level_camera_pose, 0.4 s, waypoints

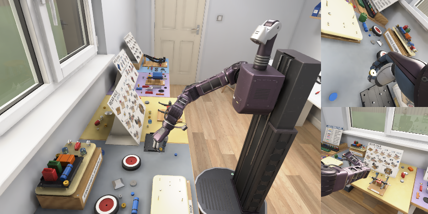R 23 677 738, 0 100 0, -77 0 -64, 14, tips 13 28 103, 19 54 105, 5 54 105, -8 36 47, -18 35 43. Base. Camera 734, 2 50 86, 100 -3 0
R506669434500600500423500436014t500500500i500500500m500500500r500500500l500500500 B500500500

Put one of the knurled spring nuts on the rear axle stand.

R506666448473596497446482417001t500509497i499496499m500496499
